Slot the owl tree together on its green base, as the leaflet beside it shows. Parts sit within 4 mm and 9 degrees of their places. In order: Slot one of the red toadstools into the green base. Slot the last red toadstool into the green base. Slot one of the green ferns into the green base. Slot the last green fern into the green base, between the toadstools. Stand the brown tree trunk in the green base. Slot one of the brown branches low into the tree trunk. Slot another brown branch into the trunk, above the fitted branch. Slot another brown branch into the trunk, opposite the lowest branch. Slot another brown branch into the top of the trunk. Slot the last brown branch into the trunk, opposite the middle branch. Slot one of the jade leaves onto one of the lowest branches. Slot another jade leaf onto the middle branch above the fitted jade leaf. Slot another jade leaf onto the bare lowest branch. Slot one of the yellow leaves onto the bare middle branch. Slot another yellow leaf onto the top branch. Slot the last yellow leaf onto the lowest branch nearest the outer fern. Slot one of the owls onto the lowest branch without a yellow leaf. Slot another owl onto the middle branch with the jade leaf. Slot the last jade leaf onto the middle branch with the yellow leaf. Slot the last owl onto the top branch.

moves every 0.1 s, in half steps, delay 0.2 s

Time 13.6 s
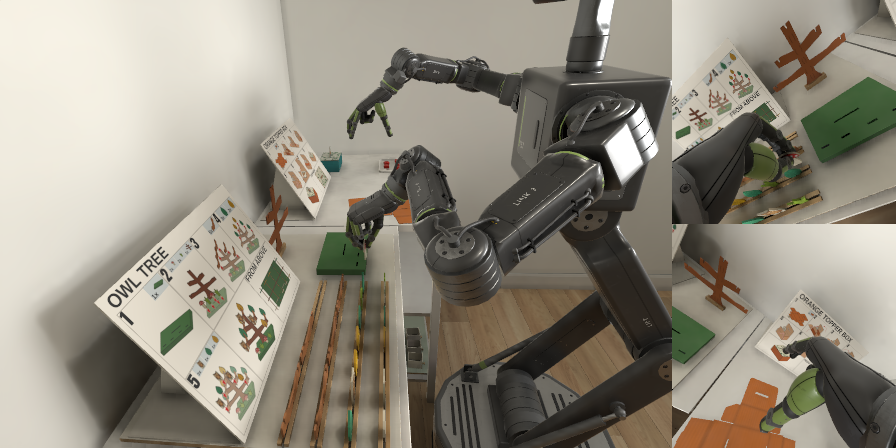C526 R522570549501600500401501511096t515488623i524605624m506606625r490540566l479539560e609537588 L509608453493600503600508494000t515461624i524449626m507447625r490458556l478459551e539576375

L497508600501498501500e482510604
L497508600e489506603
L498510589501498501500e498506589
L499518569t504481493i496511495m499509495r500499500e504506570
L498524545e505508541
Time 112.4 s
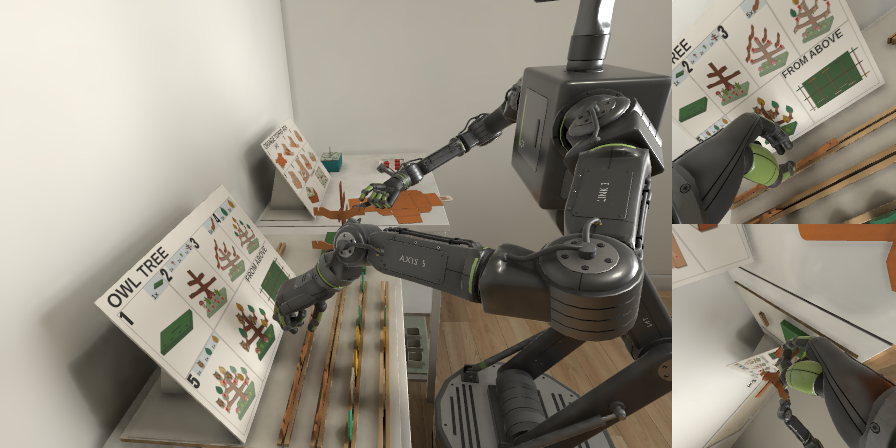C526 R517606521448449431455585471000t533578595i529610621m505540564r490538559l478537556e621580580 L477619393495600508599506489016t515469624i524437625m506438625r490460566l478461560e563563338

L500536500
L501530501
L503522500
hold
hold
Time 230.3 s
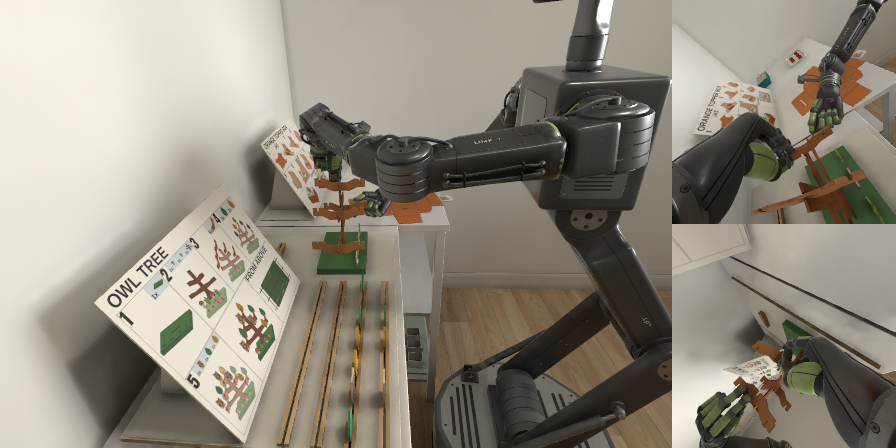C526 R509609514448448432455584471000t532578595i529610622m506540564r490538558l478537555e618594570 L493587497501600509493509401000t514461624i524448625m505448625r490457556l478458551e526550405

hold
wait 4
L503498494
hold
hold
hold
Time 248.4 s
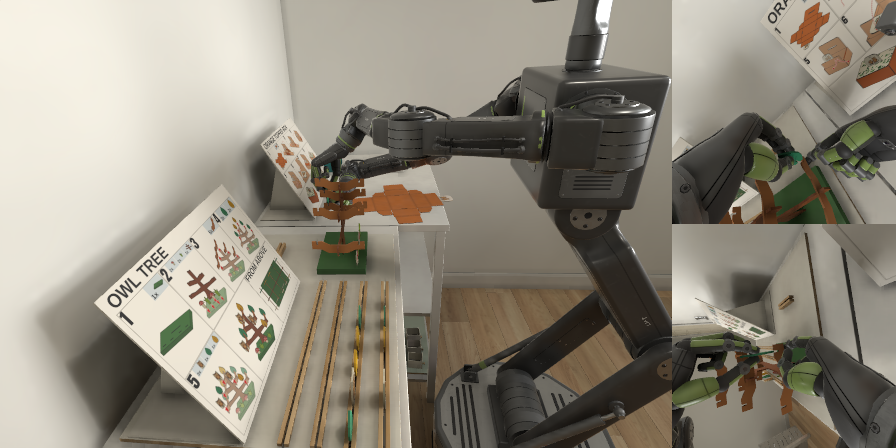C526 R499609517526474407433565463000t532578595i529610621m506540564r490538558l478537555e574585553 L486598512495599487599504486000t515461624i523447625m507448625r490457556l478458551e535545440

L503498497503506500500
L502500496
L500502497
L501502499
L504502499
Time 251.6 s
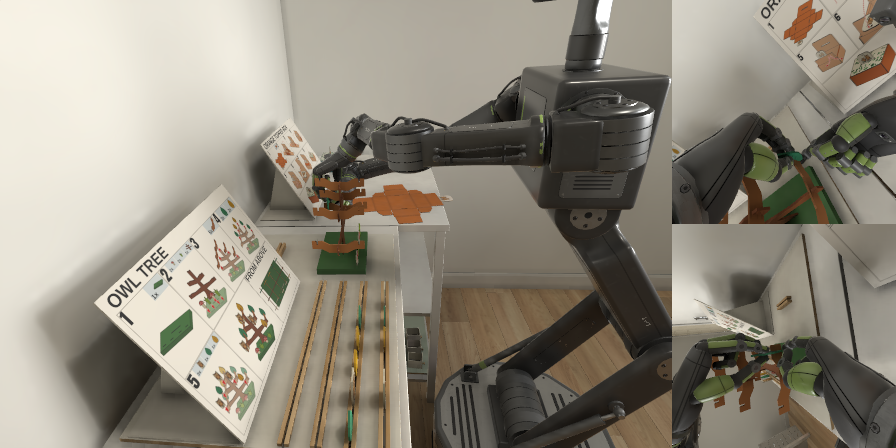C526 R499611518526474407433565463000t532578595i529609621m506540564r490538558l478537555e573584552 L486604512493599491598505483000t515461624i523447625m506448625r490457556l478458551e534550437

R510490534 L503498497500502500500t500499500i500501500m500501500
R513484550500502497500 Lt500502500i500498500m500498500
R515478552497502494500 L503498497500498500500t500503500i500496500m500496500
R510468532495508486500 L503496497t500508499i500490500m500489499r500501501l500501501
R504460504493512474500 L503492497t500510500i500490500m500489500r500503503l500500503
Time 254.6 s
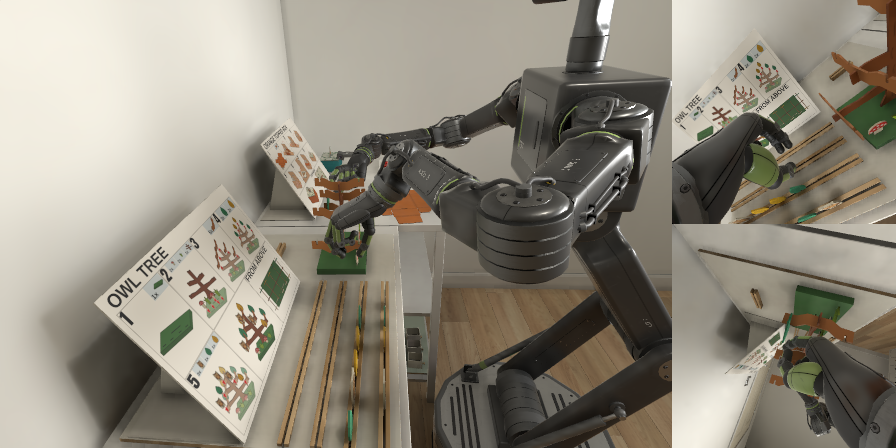C526 R492587510444461427497589454000t532578595i529609621m506540564r490538558l478537555e594578573 L502601420494600500599506488020t515471624i523436626m506436625r490460566l479461560e553550343

L509548451501500499500
L505540473
L502530490
L501516499
hold
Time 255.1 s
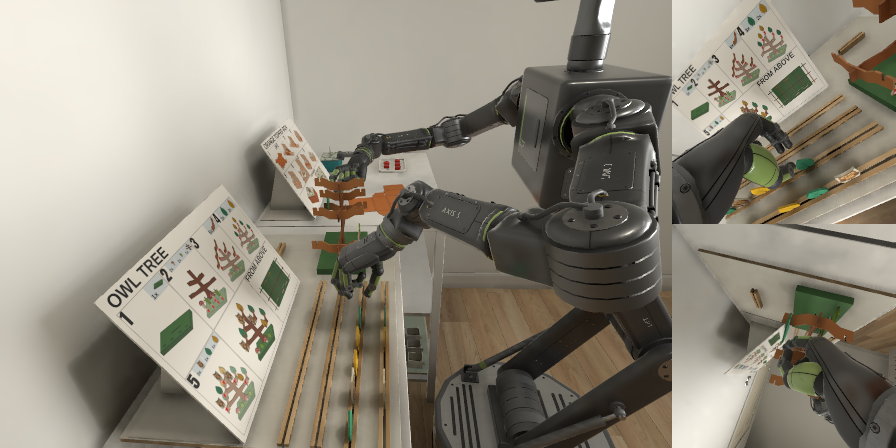C526 R492587510444461427497589454000t532578595i529609621m506540564r490538558l478537555e594579573 L504614408495600501599506489020t515471624i523436626m506436625r490460566l479461560e563552336

R503496500
hold
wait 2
R501500501 L500498503
R501500504 L501498504
hold
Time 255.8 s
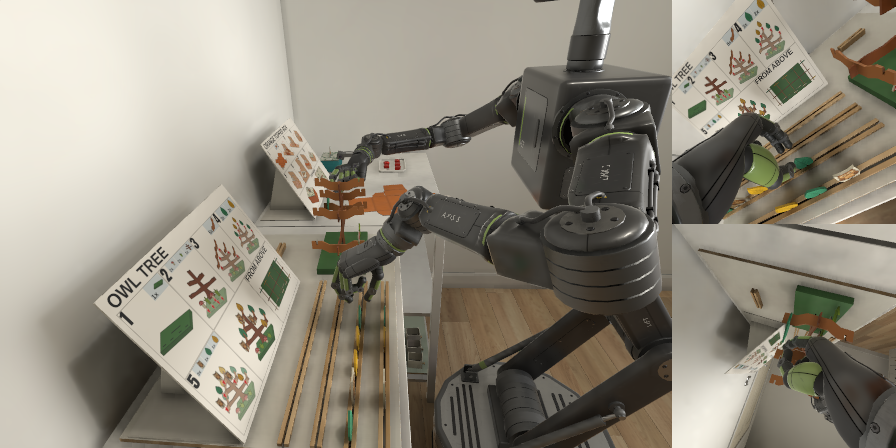C526 R492587510444461427497589454000t532578595i529609621m506540564r490538558l478537555e594579573 L504614408495600501599506489020t515471624i523436626m506436625r490460566l479461560e562553336

hold
hold
L503514503501500501500
L503530503
L501538501
L503538500
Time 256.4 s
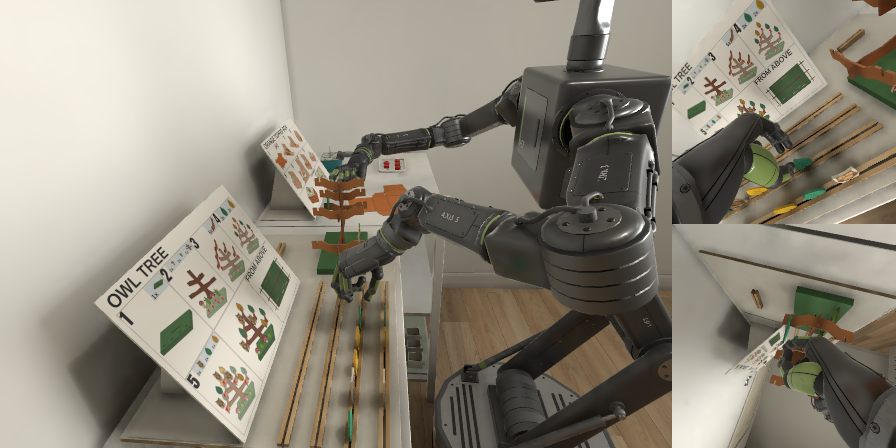C526 R492587510444461427497589454000t532578595i529609621m506540564r490538558l478537555e594579573 L504617409494600502599506489020t515471624i523436626m506436625r490460566l479461560e562554337

L503530500
L503520500
L503510500
hold
hold
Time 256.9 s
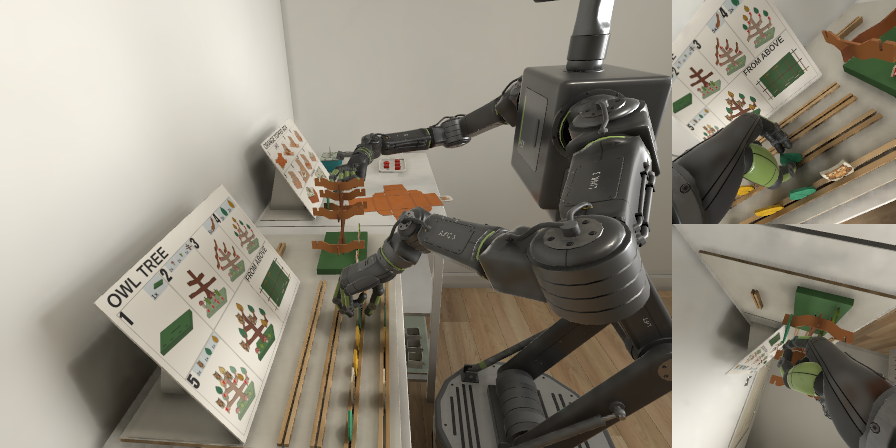C526 R492587510444461427497589454000t532578595i529609621m506540564r490538558l478537555e594579573 L504625409494600502599506489020t515471624i523436626m506436625r490460566l479461560e561557338

Lt500496501i500506500m500505500
hold
Lt500496500i500506500m500505500
Lt500494500i500506500m500505500
Lt500494500i500506500m500505500
Li500506500m500505500
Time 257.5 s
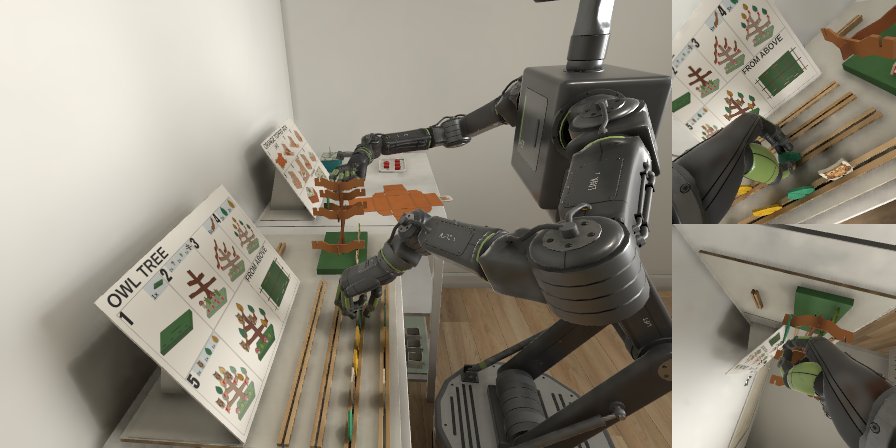C526 R492587510444461427497589454000t532578595i529609621m506540564r490538558l478537555e594579573 L504625409494600502599506489011t515467625i524442626m506441625r490460566l479461560e561557338

Lt500495500i500505500m500505500
Lt500495500m500503500
Lt501493498i499504498m500502499r500500499l500500499
Lt501488495i498506497m500504497r500500497l500500497
Lt502485493i498508496m499505496l501500497
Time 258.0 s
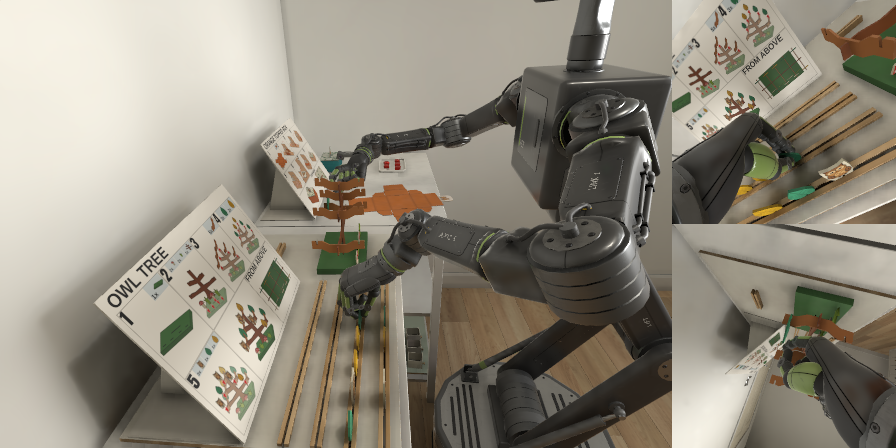C526 R492587510444461427497589454000t532578595i529609621m506540564r490538558l478537555e594579573 L504625409494600502599506489000t515462626i524447627m506446626r490460566l479461560e561557338

L501498501r500500497
L501496501t502485495i498509497m499507497r500500497l501499497
L501486501
L503474500m500506498r500500497
L501464499r500500497l500500498
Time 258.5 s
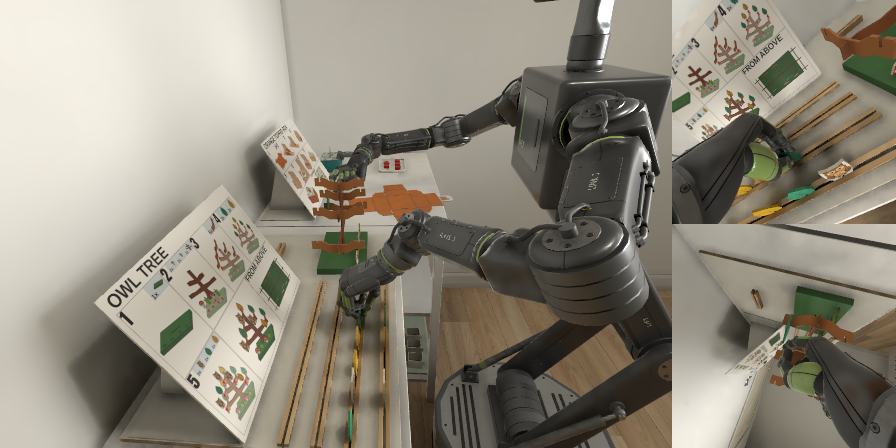C526 R492587510444461427497589454000t532578595i529609621m506540564r490538558l478537555e594579573 L504625409494600502599506489000t515460624i524448626m506447625r490460562l479461556e561557338

L503462500
L503470500r500499497l500500498e499486499
L500478500e497488500
L500488500e497492500
L503494500r499499499l500499499
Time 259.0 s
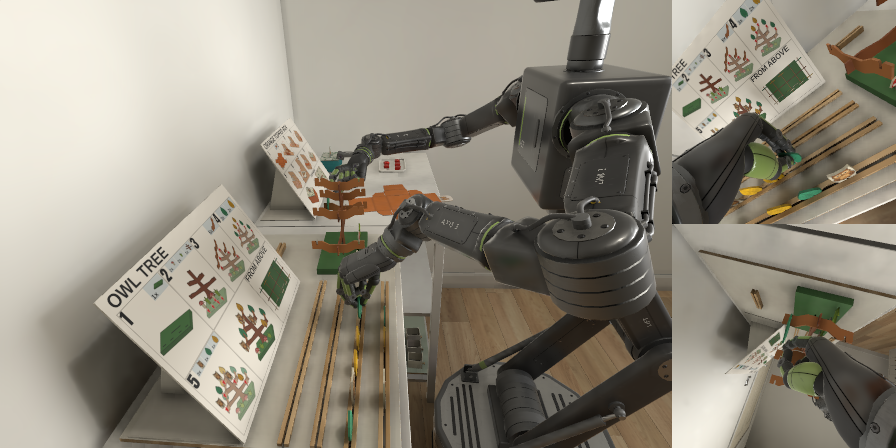C526 R492587510444461427497589454000t532578595i529609621m506540564r490538558l478537555e594579573 L504617409494600502599506489000t515460625i524448626m506447625r490460558l479460553e562554337

hold
hold
Lr500498499l500499499
hold
hold
L501500499
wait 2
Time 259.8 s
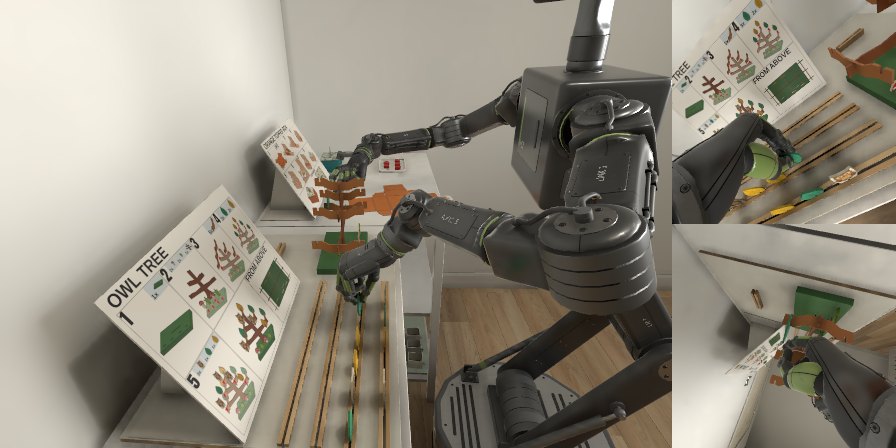C526 R492587510444461427497589454000t532578595i529609621m506540564r490538558l478537555e594579573 L504616409494600502599506489000t515460625i524448626m506447625r490457556l478458551e562553336

hold
R499500496 L503474506
R498502491 L499450514
R496504487 L491436541
R492504486 L487436569
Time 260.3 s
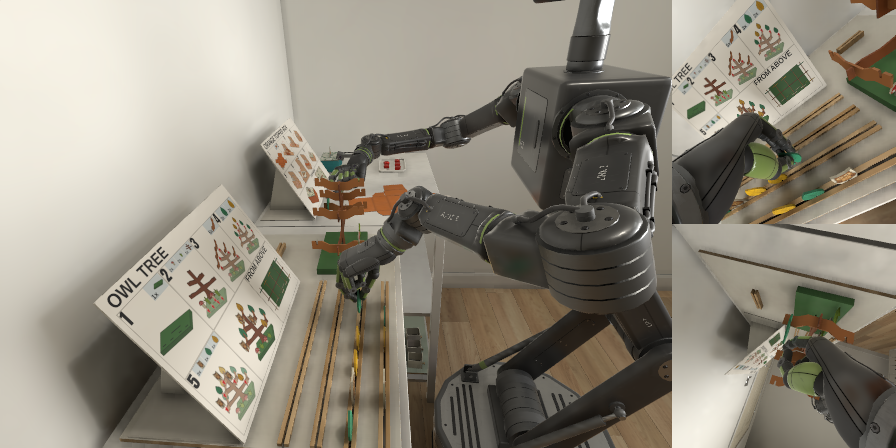C526 R491587509444461427497589454000t532578595i529609621m506540564r490538558l478537555e593579573 L504611410494600502599506489000t515460625i524448626m506447625r490457556l478458551e561552337

R491504484 L484436586499498499500
R491502484 L482436587
R495500486 L484438588e429482576
R496496487 L485438587e434474582
R499496490 L485438587500498500500
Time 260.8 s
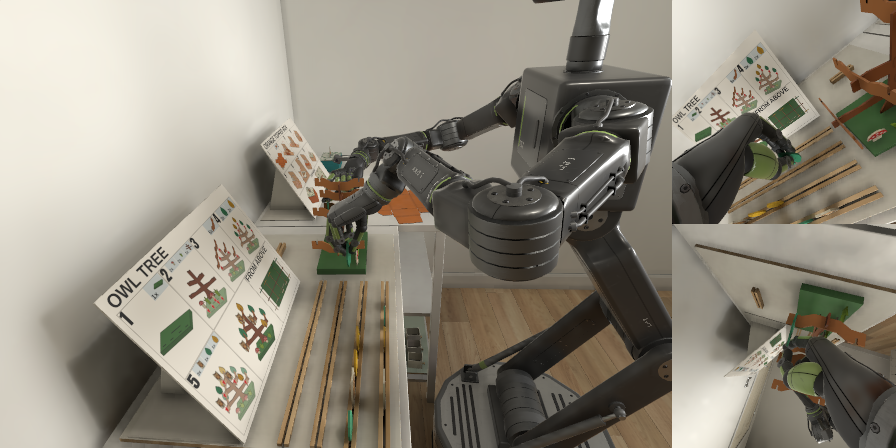C526 R488589505444461427497589454000t532578595i529609621m506540564r490538558l478537555e590580570 L499595431495600501599505490000t515460625i524448626m506447625r490457556l478458551e543550353

R500498494 L485438587
R500496497 L482436587
L482438587i497509497
L482440587501498499500e469464594
L484440588e476462595
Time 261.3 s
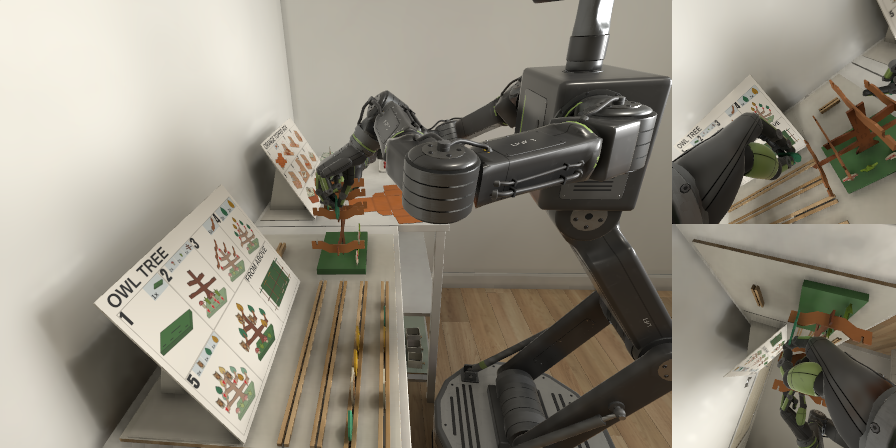C526 R488589504444461427497589454000t532578595i529609621m506540564r490538558l478537555e589580570 L494579455496600501599505490000t515460625i524448626m506447625r490457556l478458551e530542376

L482444590e483464600
L483458591e490472602
L482470593e496480602
L483494591500498500500e503492595
L485520581
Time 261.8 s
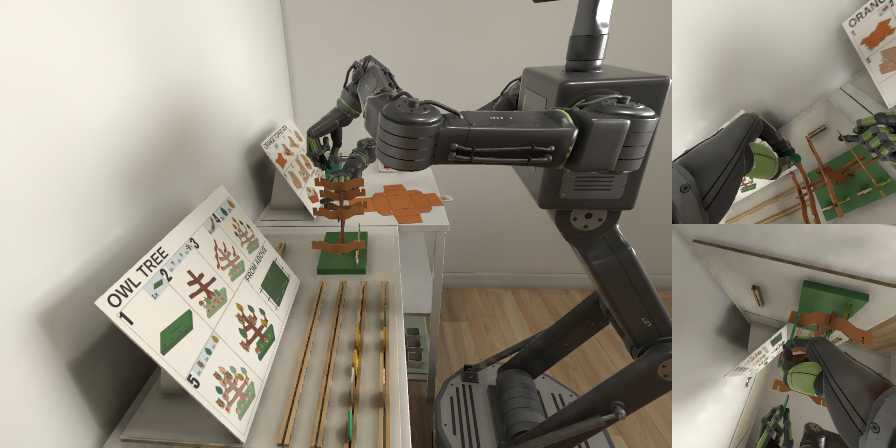C526 R488588504444461427497589454000t532578595i529609621m506540564r490538558l478537555e589580570 L488566480497600501600503491000t514461625i523448626m506447625r490457556l478458551e526534403

L487542569
L489550553
L491550538
L496540520
L501528504
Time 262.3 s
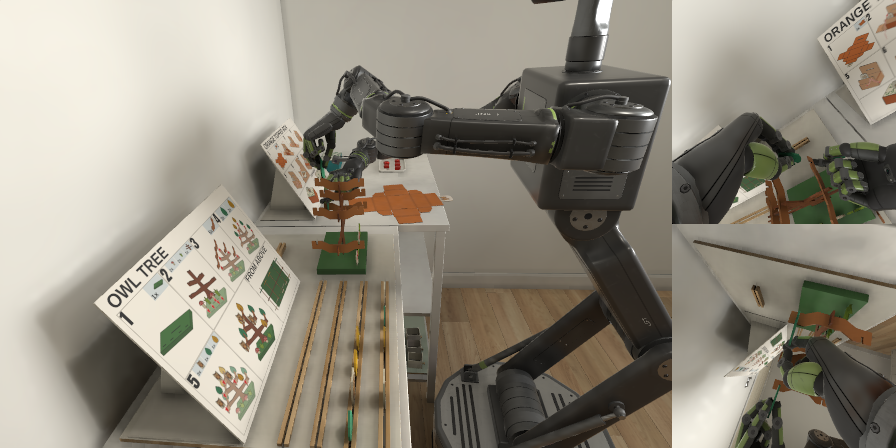C526 R488589504444461427497589454000t532578595i529609621m506540564r490538558l478537555e589580570 L485577499497600501600503492000t514461625i523448626m506447625r490457556l478458551e528538421

L503516497
L502506496
L500502497
L501500499
hold
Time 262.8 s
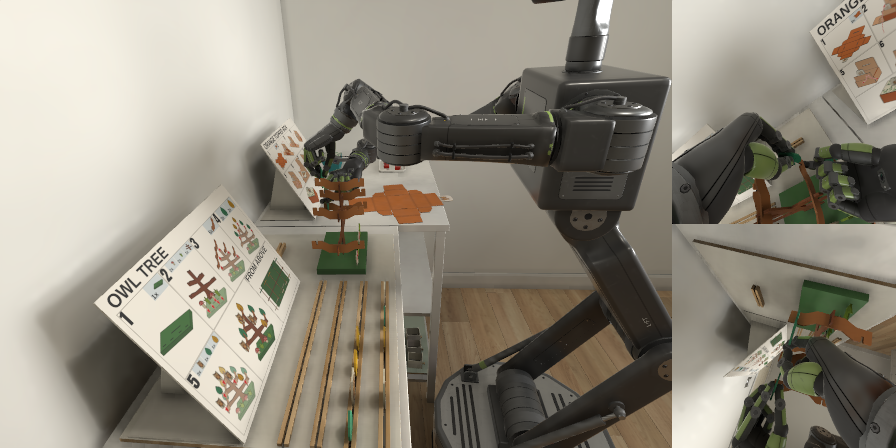C526 R488588504444461427497589454000t532578595i529609621m506540564r490538558l478537555e589580570 L484581499497600501600503492000t514461625i523448626m506447625r490457556l478458551e528541422

hold
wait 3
R502498496 L503496494
hold
hold
hold
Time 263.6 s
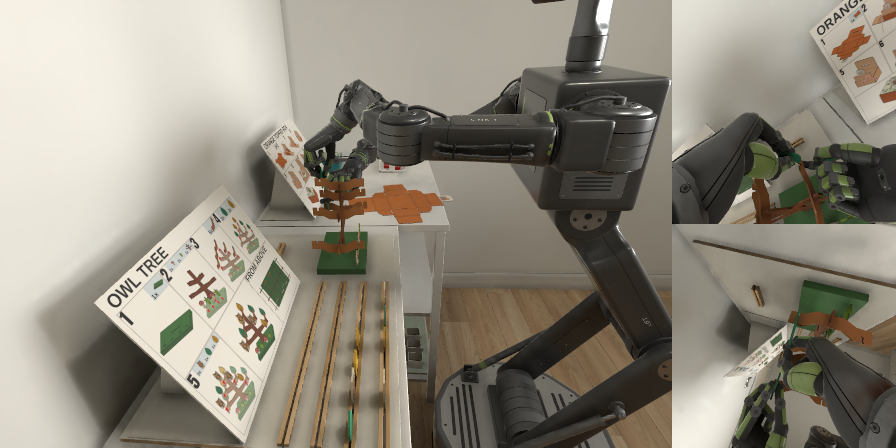C526 R488589504444461427497589454000t532578595i529609621m506540564r490538558l478537555e589580570 L484581499497600501600503492000t514461625i523448626m506447625r490457556l478458551e528541421

R502494496 L503500494504500502500
R502492496500502500500 L503502492507502502500
L502504493507502502500
R503496497 L502502496
hold
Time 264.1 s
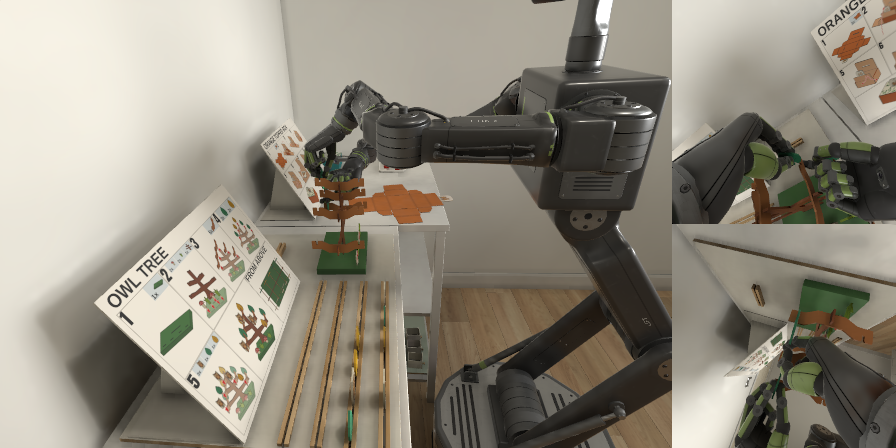C526 R488588504444461427497589454000t532578595i529609621m506540564r490538558l478537555e589580570 L484582499496600504600504492000t514461625i523448626m506447625r490457556l478458551e527542419

hold
hold
hold
hold
hold
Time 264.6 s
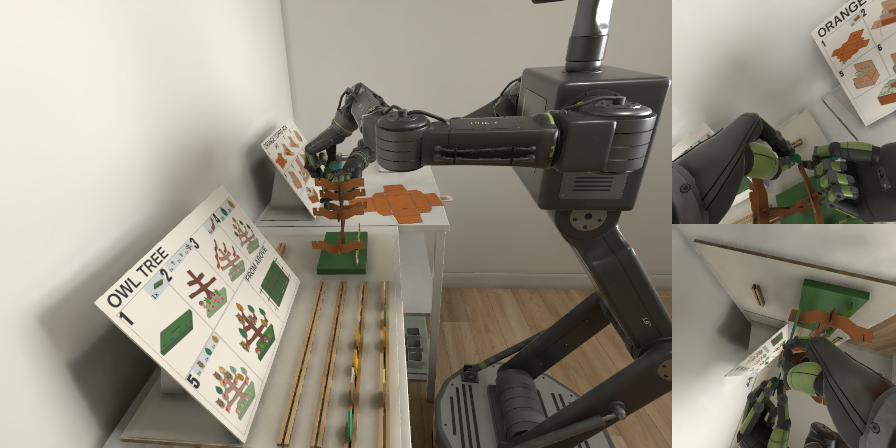C526 R488588504444461427497589454000t532578595i529609621m506540564r490538558l478537555e589580570 L485582499496600505600504492000t514461625i523448626m506447625r490457556l478458551e527542419

L503498500499502501500
L501498501
L501500501
L501502499
L503504497
L503504497
L503504497
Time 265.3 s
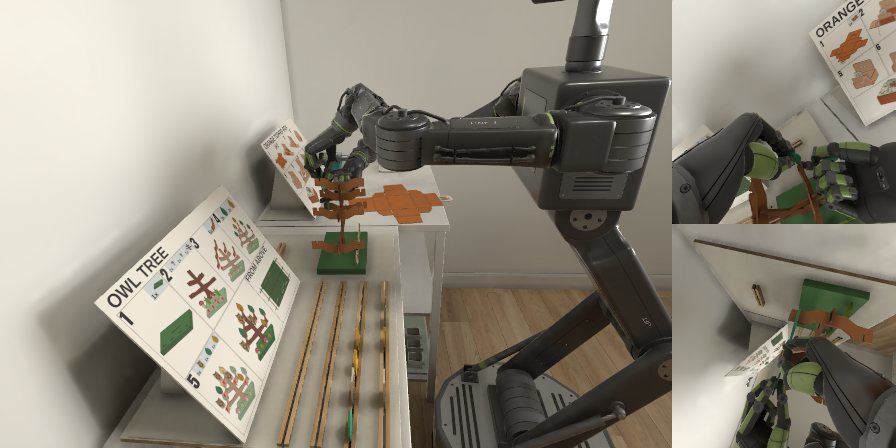C526 R488588504444461427497589454000t532578595i529609621m506540564r490538558l478537555e589580570 L484583499495600504599505491000t514461625i523448626m506447625r490457556l478458551e527543419

R503496497 L503506497
R503494497 L503508497
L503508497e500498506
L502508496
R500494497 L502508496
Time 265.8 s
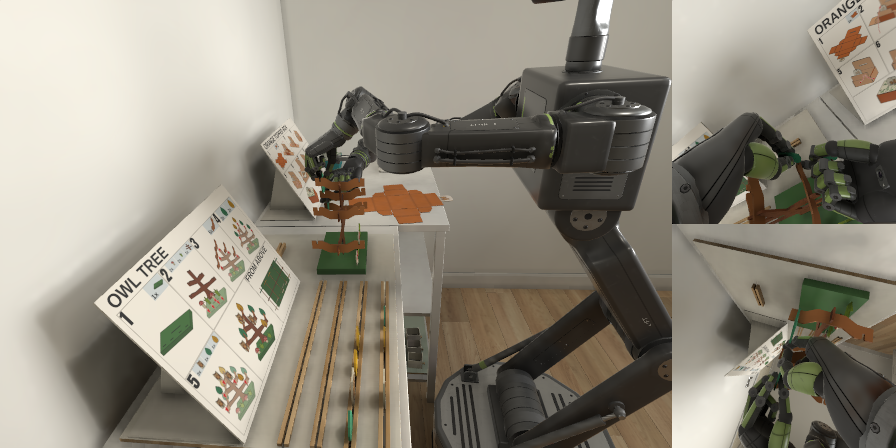C526 R488588504444461427497589454000t532578595i529610621m506540564r490538558l478537555e590580570 L485585499495600504599505491000t514461625i523448626m506447625r490457556l478458551e527543419

R502494496 L503508494500496500500
R502492496 L505506493500496503500
R503494497 L506506495500496503500
R503494497 L503506494500496503500
Ri499497502 L504504496501496501500
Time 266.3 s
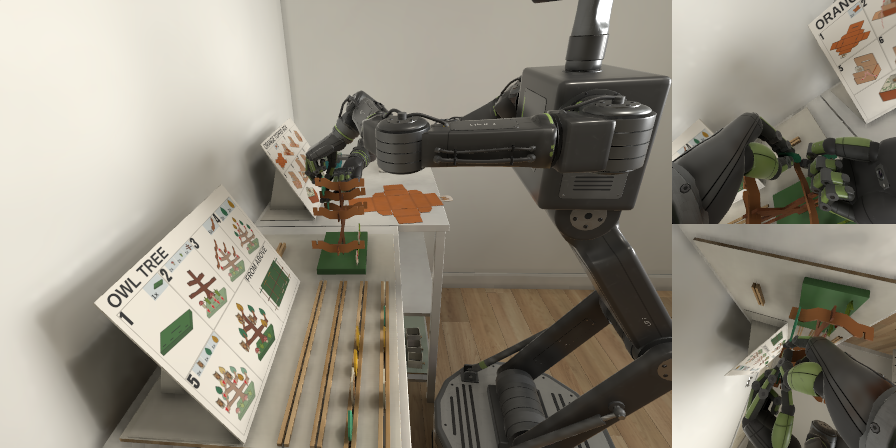C526 R488587503444461427497589454000t532578595i529612620m506540564r490538558l478537555e589579570 L485587499494600504600506493000t514461625i523448626m506447625r490457556l478458551e527544419

R502496496i499496502 L504504496501496501500
R502494496 L503504494
R502498496 L503502494500498503500
R503502497i500495501 L502498496
R503506497i500496501 L502496496
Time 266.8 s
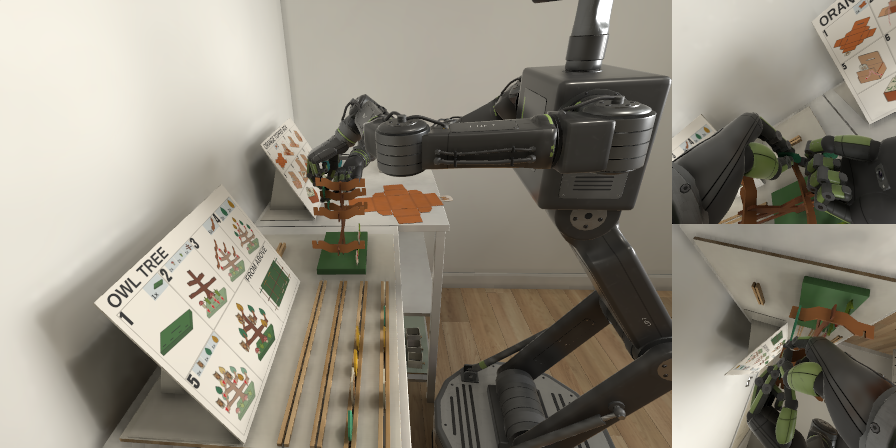C526 R488587503444461427497589454000t532578595i529612621m506540564r490538558l478537555e589579570 L485589498493600505600507496000t514460625i523448626m506447625r490457556l478458551e527545419

R504506502i500496501 L500494497
R504506502 L500492497
R504504502i500499500
Ri500502500
Ri500503499
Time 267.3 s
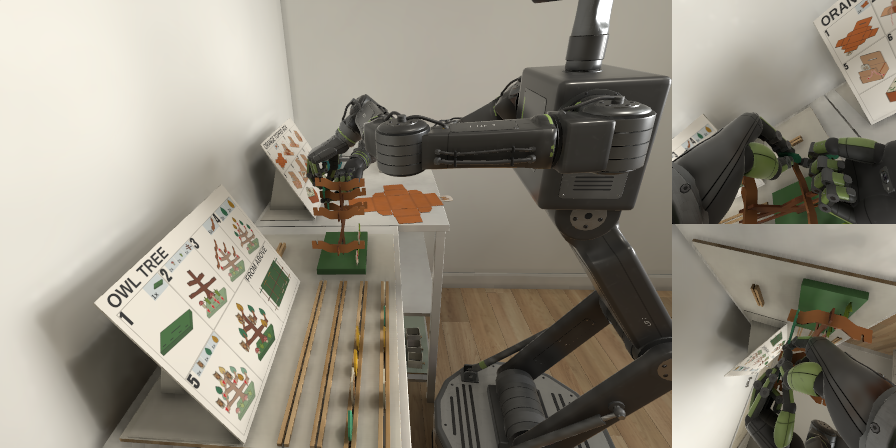C526 R488589504444460428497589454000t532578595i528607622m506540564r490538558l478537555e590580570 L485588498492600504600508496000t514461625i523448626m506447625r490457556l478458551e527545419

L503498497
hold
hold
R514494515 L503498497500502500500t502487496m500505498
R527492532 Lt501495499i500503499m500502499
R541484544504498502500 Lt500501500i500499500m500499500
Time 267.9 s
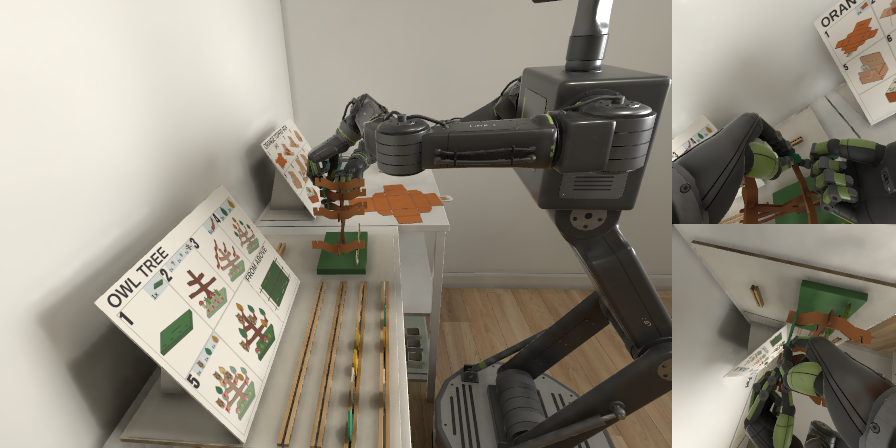C526 R489589504444461427497589454000t532578595i528610621m506540564r490538558l478537555e591580571 L485588498492600504600508496000t514461625i523448626m506447625r490457556l478458551e527545419

R548474543507496505500 L501496499500498500500t500503500i500497500m500497500
R537474523514490509500 Lt500504500i500495500m500495500
R521478494523486514500 L502492496t501511499i500485500m500489499r500501504l500501503
R512480478529484517500 L502476496t501508499i500487500m500492500
R510480475529482517500 L500458494501500499500i500493499r500502507l501502506
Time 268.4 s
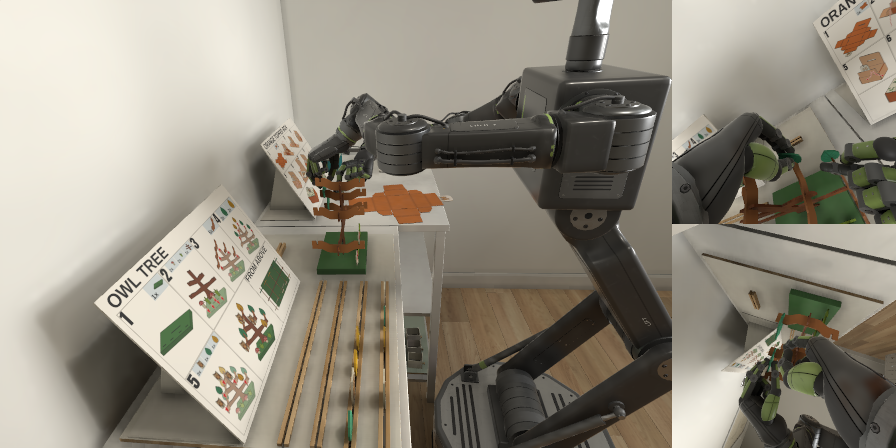C526 R498584513449464422495592461000t532578595i528610621m506540564r490538558l478537555e598575577 L486588498492600504600508496006t514464625i523445626m506443625r490457556l478458551e527544419

R511478476529482517500 L503442492503500497500t500501500l500501504
R512480478529484517500 L506436486507500496500r500500504l500500503
R512480478529484517500 L513448467516498491500r500500502l500500502e493480454
R511480474528482515500e477474499 L521468446525496485500r500500502e490502425
R510478472528482515500 L522480436529496481500e492522412
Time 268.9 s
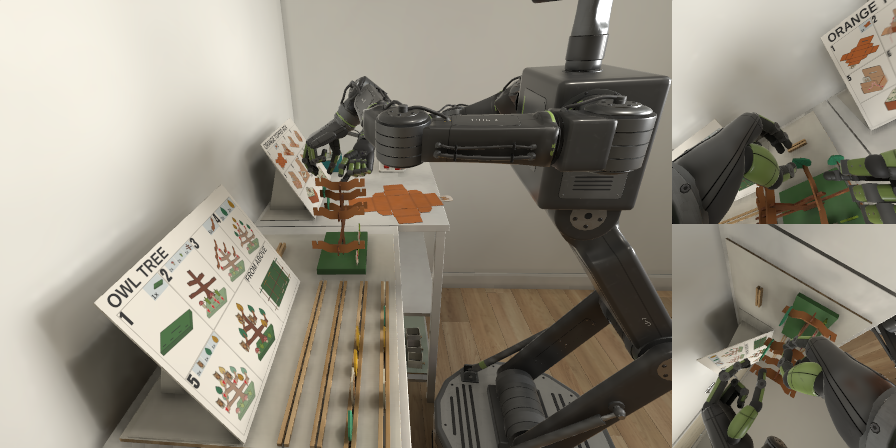C526 R502580507467481408484598485000t532578595i528610621m506540564r490538558l478537555e594569578 L486575496495600508600506497021t515471624i523436625m506436625r490459564l478460557e526539414

R511478474529482517500 L521486437531496480500r500500502l501500501e498526412
R512482475530482515500 L521494437531496480500r500501501
R511478476529484514500 L525500439531496480500
R512476475528484515500 L525502439531496480500l500501501
R512480475528482515500 L524508437531496480500
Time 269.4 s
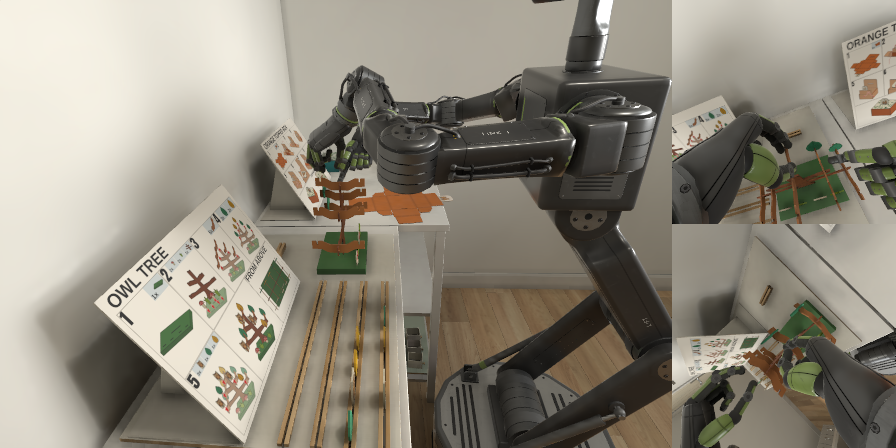C526 R505576500485503401471595507000t532578595i528610621m506540564r490538558l478537555e588562578 L492571481510593535599489500021t515471624i523436625m506436625r490460566l479460559e527546389

R511478474529482514500 L522512436531496480500
R511478474529482514500 L522514436532496482500
R512478472529482514500 L524516437533496480500
R514480474529482514500 L527516437532496479500
R514480474529482514500 L525516439531496480500e558524422
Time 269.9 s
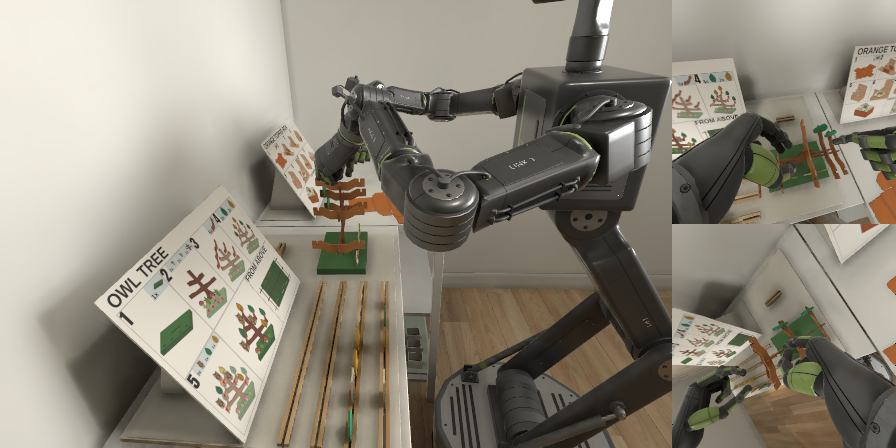C526 R508572494499528404455586525000t532578595i528610621m506540564r490538558l478537555e581555575 L499573466523576561596472499021t515471624i523436625m506436625r490460566l479461560e537558365

R514478474529482514500 L525516439531496480500e566516421
R514478474529482514500 L525516439532496482500
R514482474531482513500 L527518440532498482500
R514482474531484513500 L527518440531498480500
R514486474529484514500 L526518443531496480500
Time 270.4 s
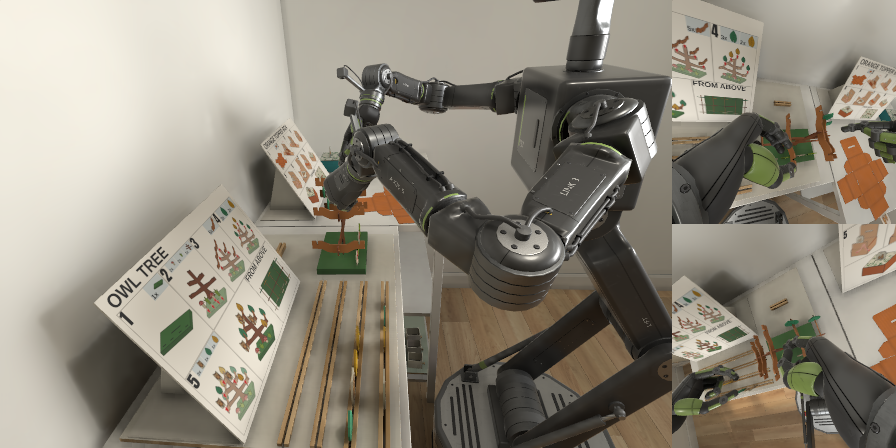C526 R511568488509553416440570538000t532578595i528610621m506540564r490538558l478537555e573547570 L505577450532550581590457492021t515471624i523436625m506436625r490460566l479461560e555563344

R514492474529482514500 L526518443532496482500
R514498474531482513500 L528518442532496482500
R514502474531484513500 L528516442532496479500
R514508474531484513500 L528516445532498479500
R515514475529482511500 L526516446532498482500
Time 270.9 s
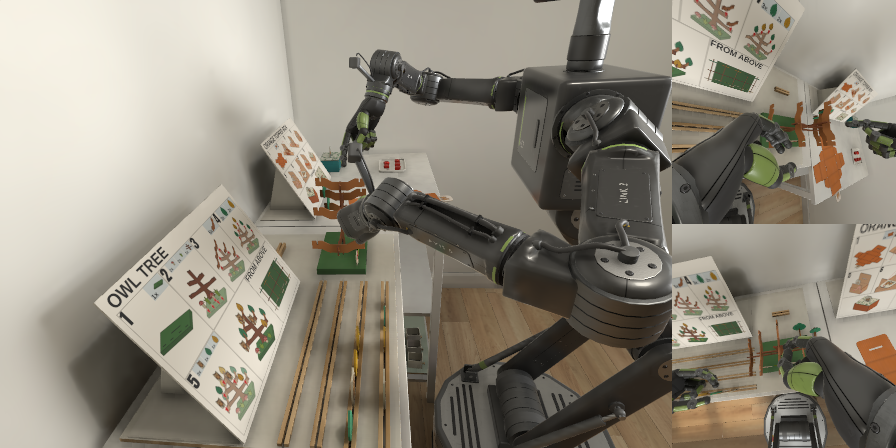C526 R514567481513576436426550544000t532578595i528610621m506540564r490538558l478537555e565539562 L512581434534518592582445481021t515471624i523436625m506436625r490460566l479461560e574560332

R515520475529482511500 L526516449530496483500
R515522475529484511500 L524514456528496483500
R517524474529486511500 L523510463523498487500
R515524475529486511500 L517506471519498491500e521510497
R515524475529484511500 L512504481513498493500e521524499
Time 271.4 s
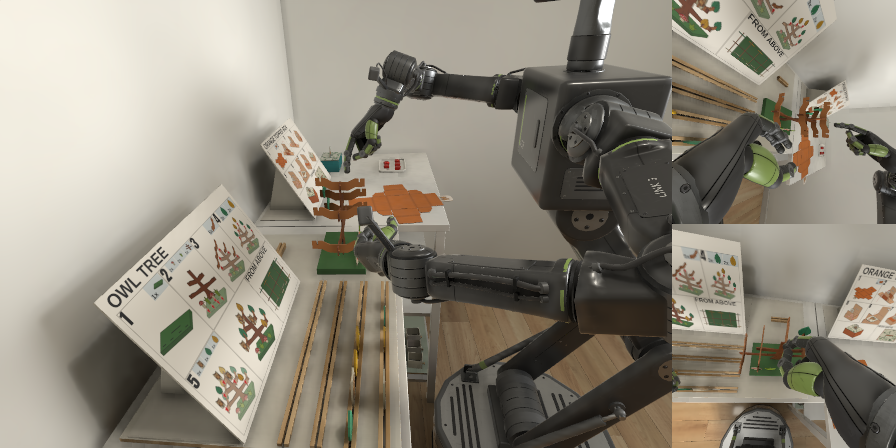C526 R518572475513592462414529543000t532578595i528610621m506540564r490538558l478537555e558534552 L518585420531487594573439468021t515471624i523436625m506436625r490460566l479461560e584557327

R515524475529484511500 L509502489507500496500e514520501
R517524474529484511500 Le506510500
R517524474531484510500
R517526474531486510500
R514522477525488510500
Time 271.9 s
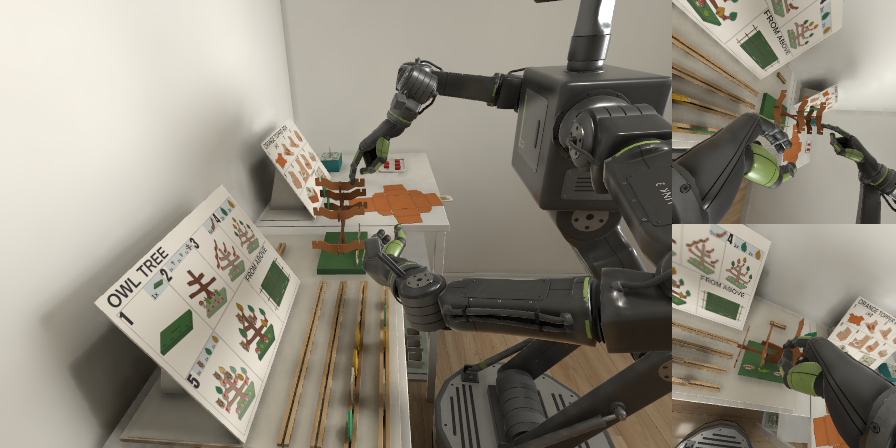C526 R521580468506599490407509534000t532578595i528610621m506540564r490538558l478537555e552530539 L520586416530479593571439463021t515471624i523436625m506436625r490460566l479461560e587560327

R512518484521488508500
R510514488517492506500 L503498503
R509508492511494503500
R504502496
R501500501501500501500
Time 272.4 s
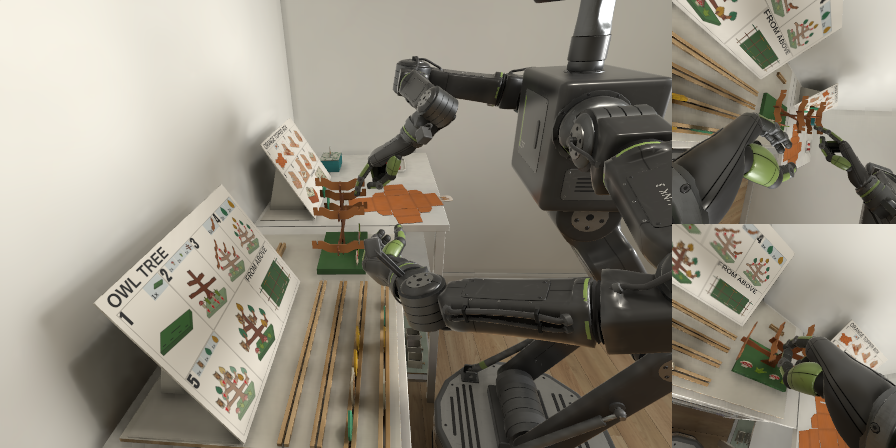C526 R524585464499599512403496525000t532578595i528610621m506540564r490538558l478537555e549529528 L520586416530479593570439463021t515471624i523436625m506436625r490460566l479461560e587560327

hold
hold
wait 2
R504498504 L503498503
L503498506
hold
